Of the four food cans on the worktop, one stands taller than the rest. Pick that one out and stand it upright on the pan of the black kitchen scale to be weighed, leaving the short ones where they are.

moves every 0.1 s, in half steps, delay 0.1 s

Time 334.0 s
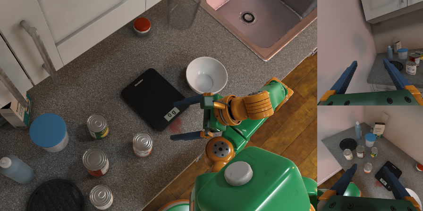C566 R522696324433573510510496599080e589687342 L480699197414506550551515585080e546743181

hold
R494502503500498500500
R484504507500494500500
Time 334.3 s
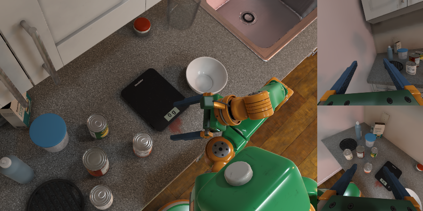C566 R522696324433573510510496599080e589687342 L480699197414506550551515585080e546743181

R466510515500488500500
R448518523498482499500
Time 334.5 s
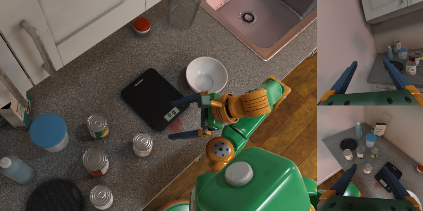C566 R520696325433574508507496600080e588687344 L481699197414506550551515585080e546743181

R428532526498476499500
R418544523500472500500
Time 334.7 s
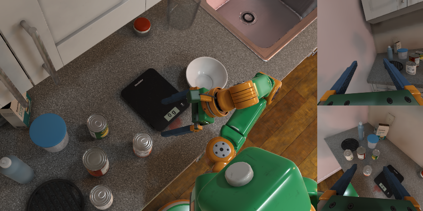C566 R513698328433574502499497600080e583689348 L481699197414506550551515585080e546743181

R416556514499468502500
R420564507501468503500
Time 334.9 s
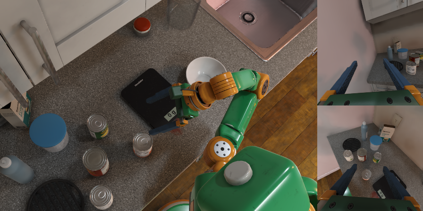C566 R504704330433574493487498599080e578692352 L480699197414506550551515585080e546742181

R428572498502468501500
R435576489502468501500
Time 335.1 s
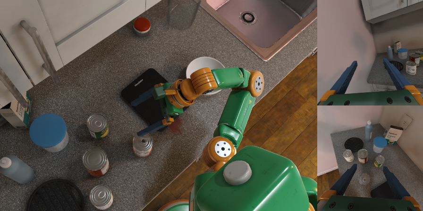C566 R495711330435574484475499597080e575695354 L480699197414506550551515585080e546742181

R442582481499468502500
R447584477499468502500
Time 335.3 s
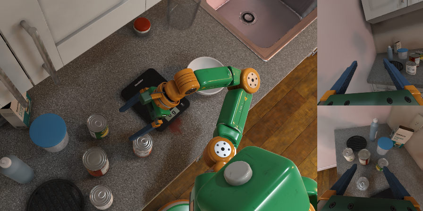C566 R488719329437574476463499593080e572695355 L480699197414506550551515585080e546742181

R455582474499470502500
R465574473499474502500
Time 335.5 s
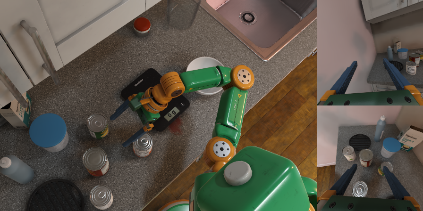C566 R483728326441574468452500588080e568695357 L480699197414506550551515585080e546742181

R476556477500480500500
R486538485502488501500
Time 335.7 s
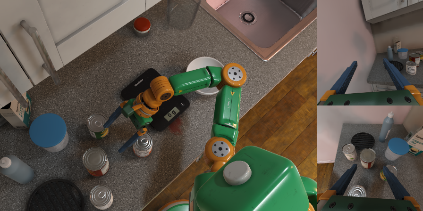C566 R479736323444573462445501583080e563695358 L480699197414506550551515585080e546742181

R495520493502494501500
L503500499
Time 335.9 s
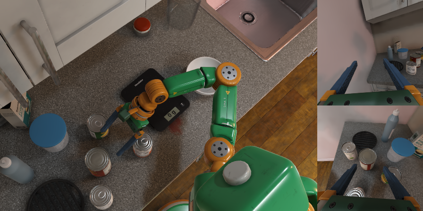C566 R478739322445573460442500582080e560696359 L480699197414506550551515585080e546742181

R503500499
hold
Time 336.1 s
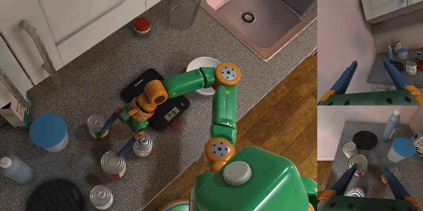C566 R478739322445573460441500581080e560696359 L480699197414506550551515585080e546743181

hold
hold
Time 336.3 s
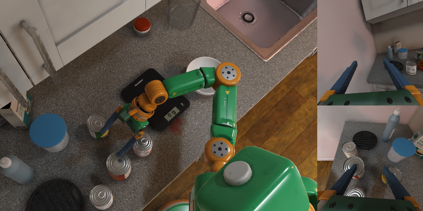C566 R478739322445573460441500581080e560696359 L480699197414506550551515585080e546743181

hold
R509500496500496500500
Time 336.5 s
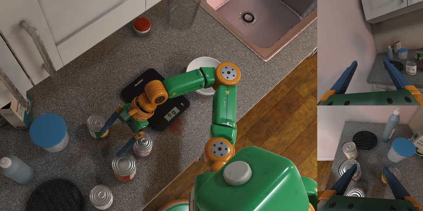C566 R478739322445573460441500581080e560696359 L480699197414506550551515585080e546743181

R521498496500490500500
R539498492501482498500
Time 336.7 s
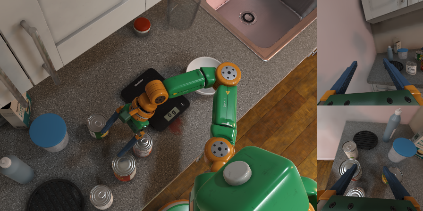C566 R479740322446573459440500580080e560696359 L480699197414506550551515585080e546743181

R555500488502474497500
R562500487502470497500
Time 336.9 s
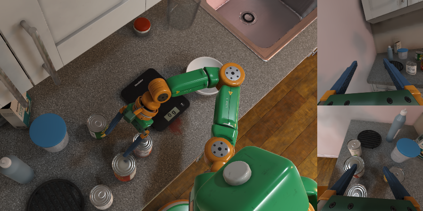C566 R482739321448574457436500577080e563696358 L480700197414506550551515585080e546743181

R560498488502470497500
R545498489501478498500
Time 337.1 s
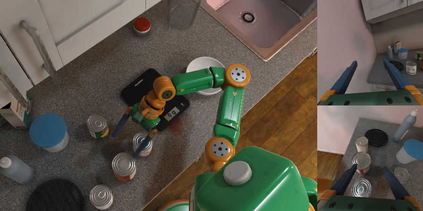C566 R490739320455575451426500568080e566695357 L480699197414506550551515585080e546743181

R530500492501484498500
hold
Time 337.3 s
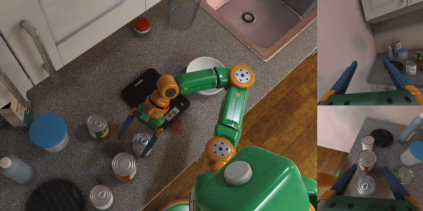C566 R494739318459575448422499562080e569695356 L480699197414506550551515585080e546743181

R505500498
hold
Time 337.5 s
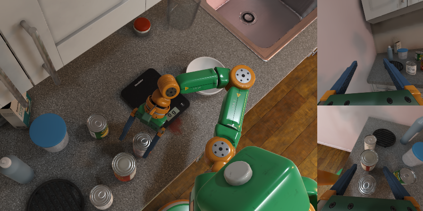C566 R495739318460575448420500560080e569695356 L480699197414506550551515585080e546743181

hold
R498508495
R497516489
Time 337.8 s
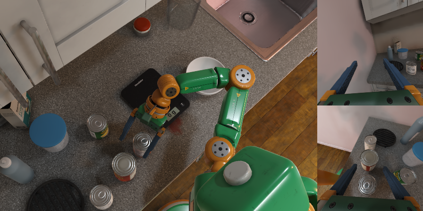C566 R495739318460575448420500560080e569695356 L480699197414506550551515585080e546743181

R492530482
R485540473
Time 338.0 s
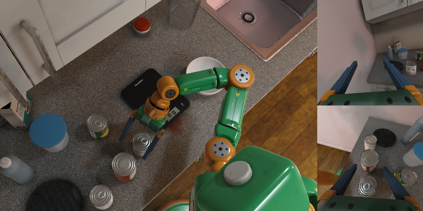C566 R495740317460575448420500560080e568695357 L480699197414506550551515585080e546743181

R482548467
R480550466
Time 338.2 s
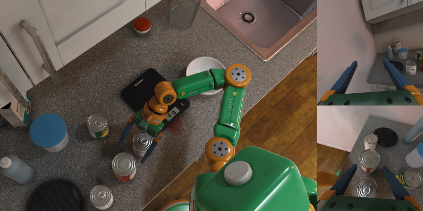C566 R493745314461575448420500560080e566695357 L480699197414506550551515585080e546743181

R479548468
R479546468
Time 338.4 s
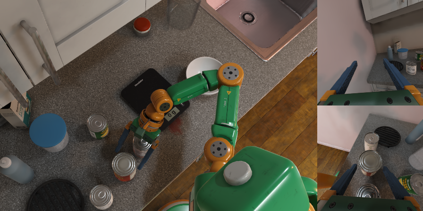C566 R491750311461576448420500560080e562696358 L480699197414506550551515585080e546743181

R483540474
R485532478
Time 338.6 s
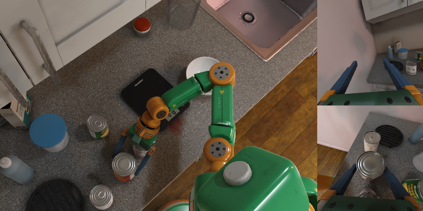C566 R488756307461576448420500560080e557697359 L480699197414506550551515585080e546743181

R490522485
R494514490
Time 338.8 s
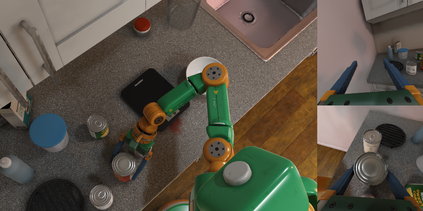C566 R486759305461576448420500560080e553699359 L480699197414506550551515585080e546743181

R498508495
R501504498
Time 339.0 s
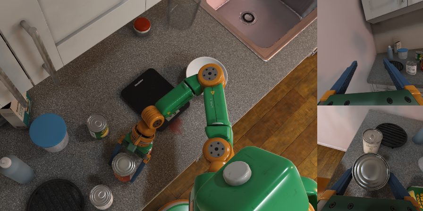C566 R486761304461576448420500560080e551700359 L480700197414506550551515585080e546743181

hold
hold
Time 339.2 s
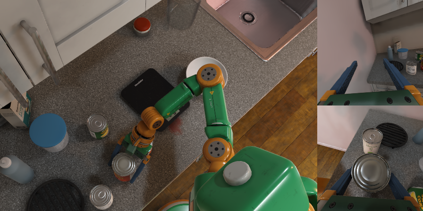C566 R485761304461576448420500560080e550700359 L480699197414506550551515585080e546743181

R500500500500500500460
R500500500500500500460
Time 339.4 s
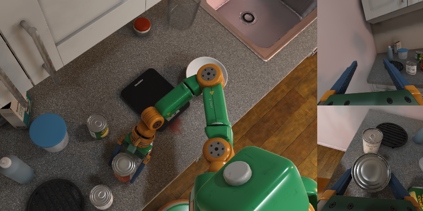C566 R485762304461576448420500560080e550700359 L480699197414506550551515585080e546743181

R503500499500500500460
R503500499500500500490
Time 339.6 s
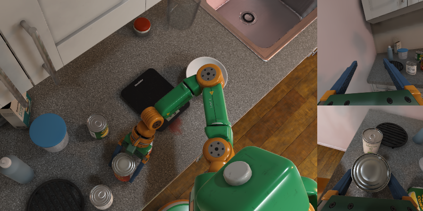C566 R485762304461576448420500560075e550700359 L480699197414506550551515585080e546743181

R503500499500500500490
R503500499500500500490
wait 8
R503488499
R503474499
